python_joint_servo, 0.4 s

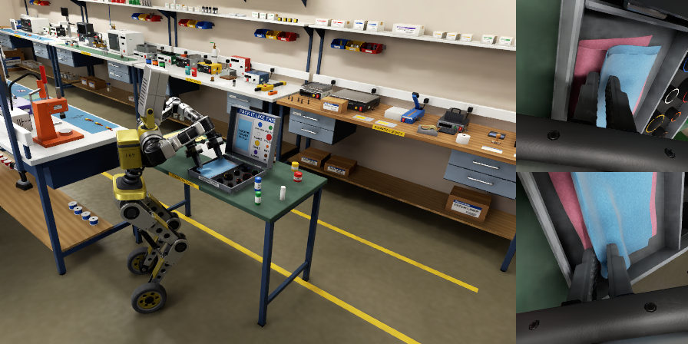R joints 111 -14 -112 100 100 -90 76, 323 29 48, 26 -43 -87, 45 -74 50, 12. L joints 105 48 -117 107 97 -42 86, 480 125 47, 26 -43 -87, 45 -74 50, 10. Torso joints 314. Base. Camera -137 -1950 1019, 35 83 -44, 93 -37 5
right.servo_j([1.939, -0.245, -1.956, 1.745, 1.748, -1.571, 1.333])
right.gripper.move(0.012)
left.servo_j([1.839, 0.834, -2.048, 1.876, 1.699, -0.736, 1.508])
left.gripper.move(0.010)
torso.move(0.314)
base.move(0.000, 0.000, 0.000)

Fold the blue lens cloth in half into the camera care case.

right.servo_j([1.939, -0.248, -1.955, 1.745, 1.749, -1.572, 1.335])
right.gripper.move(0.017)
left.servo_j([1.839, 0.840, -2.048, 1.878, 1.701, -0.737, 1.503])
left.gripper.move(0.017)
